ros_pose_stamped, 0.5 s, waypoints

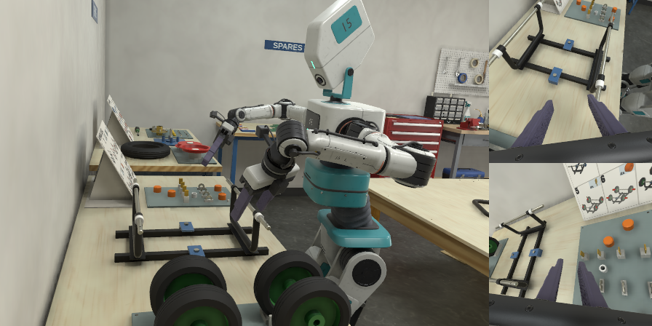R 505 -202 159, 46 61 -65, 18 -78 -60, 31. L 389 464 191, 23 -56 -80, -81 -57 16, 70. Base. Camera 494 1461 533, -8 -97 -22, -99 7 8
right_pose: {position: {x: 0.5051, y: -0.2018, z: 0.1588}, orientation: {x: -0.909, y: -0.004, z: -0.253, w: 0.332}}
right_gripper: {position: 0.0307}
left_pose: {position: {x: 0.3888, y: 0.4642, z: 0.1912}, orientation: {x: 0.853, y: -0.414, z: 0.239, w: 0.211}}
left_gripper: {position: 0.0704}
base: {forward: 0.0000, left: 0.0000, turn_left: 0.000}

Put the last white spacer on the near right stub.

right_pose: {position: {x: 0.5346, y: -0.2127, z: 0.0933}, orientation: {x: -0.899, y: -0.202, z: -0.357, w: 0.154}}
left_pose: {position: {x: 0.4654, y: 0.5392, z: 0.1959}, orientation: {x: 0.930, y: -0.282, z: 0.202, w: 0.123}}
base: {forward: 0.0003, left: -0.0001, turn_left: 0.000}
